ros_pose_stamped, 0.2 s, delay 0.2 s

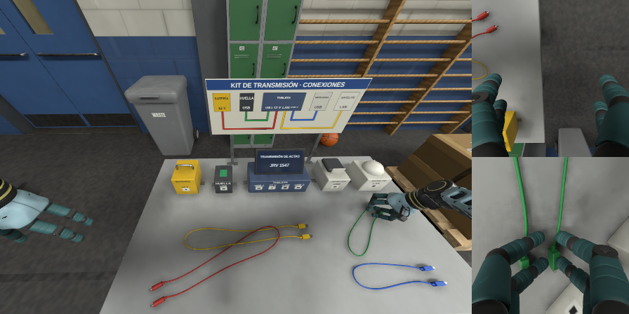R 446 -582 24, 27 26 -93, 66 65 38, 12, tips 19 -14 131, 19 14 131, -19 14 131, -19 -10 129. L 285 429 254, 0 0 -100, 0 100 0, 112, tips 19 66 131, 19 -66 131, -19 -66 131, -19 66 131. Base. Camera 132 0 641, 72 -1 -70, -1 -100 0
right_pose: {position: {x: 0.4456, y: -0.5822, z: 0.0243}, orientation: {x: 0.378, y: 0.906, z: 0.177, w: 0.074}}
right_gripper: {position: 0.0122}
right_thumb: {thumb_x: 0.0186, thumb_y: -0.0140, thumb_z: 0.1313}
right_index: {index_x: 0.0186, index_y: 0.0144, index_z: 0.1309}
right_middle: {middle_x: -0.0186, middle_y: 0.0143, middle_z: 0.1308}
right_ring: {ring_x: -0.0186, ring_y: -0.0100, ring_z: 0.1293}
left_pose: {position: {x: 0.2846, y: 0.4291, z: 0.2543}, orientation: {x: 0.001, y: 1.000, z: 0.001, w: 0.002}}
left_gripper: {position: 0.1117}
left_thumb: {thumb_x: 0.0186, thumb_y: 0.0660, thumb_z: 0.1311}
left_index: {index_x: 0.0186, index_y: -0.0660, index_z: 0.1311}
left_middle: {middle_x: -0.0186, middle_y: -0.0660, middle_z: 0.1311}
left_ring: {ring_x: -0.0186, ring_y: 0.0660, ring_z: 0.1311}
base: {forward: 0.0000, left: 0.0000, turn_left: 0.000}

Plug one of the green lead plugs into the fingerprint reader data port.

right_pose: {position: {x: 0.4562, y: -0.5712, z: 0.0180}, orientation: {x: 0.383, y: 0.919, z: 0.087, w: 0.035}}
right_gripper: {position: 0.0117}
right_thumb: {thumb_x: 0.0186, thumb_y: -0.0136, thumb_z: 0.1309}
right_index: {index_x: 0.0186, index_y: 0.0136, index_z: 0.1310}
right_middle: {middle_x: -0.0186, middle_y: 0.0137, middle_z: 0.1310}
right_ring: {ring_x: -0.0186, ring_y: -0.0171, ring_z: 0.1323}
left_pose: {position: {x: 0.2861, y: 0.4284, z: 0.2542}, orientation: {x: 0.001, y: 1.000, z: 0.002, w: 0.001}}
left_thumb: {thumb_x: 0.0186, thumb_y: 0.0661, thumb_z: 0.1310}
left_index: {index_x: 0.0186, index_y: -0.0661, index_z: 0.1310}
left_ring: {ring_x: -0.0186, ring_y: 0.0661, ring_z: 0.1310}
